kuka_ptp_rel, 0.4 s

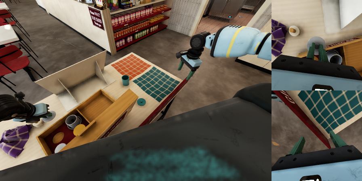R joints 119 62 -124 84 101 -72 -72, 483 -468 184, 0 1 -100, 100 1 0, 85. L joints 102 65 -115 108 -115 56 -122, 473 373 110, 31 4 -95, 9 -100 -1, 14. Torso joints 501. Base. Head -17 52. Camera 108 -22 619, 59 -18 -78, -30 -96 0

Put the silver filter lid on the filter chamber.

R: PTP_REL {A1 -0.07, A2 -0.04, A3 0.00, A4 -0.08, A5 0.03, A6 0.03, A7 -0.04}
L: PTP_REL {A1 -2.13, A2 -3.74, A3 1.02, A4 6.93, A5 -5.79, A6 4.14, A7 11.66}
L: GRIP(0.0)
